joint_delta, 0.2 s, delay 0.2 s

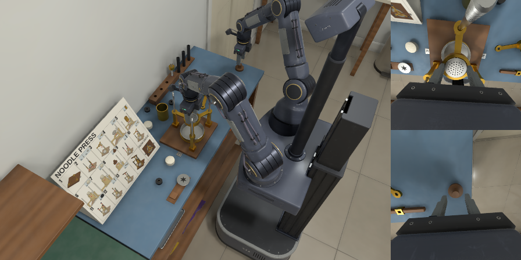R joints 11 30 -26 97 -6 45 -29, 420 -438 867, 0 0 -100, 0 -100 0, 44. L joints -27 31 -6 103 -19 55 34, 429 80 947, -1 0 -100, 0 -100 0, 54. Torso joints 498. Base. Camera -28 857 2077, 29 -51 -81, -87 -48 -1

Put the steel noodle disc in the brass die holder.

L500501500498500502500512
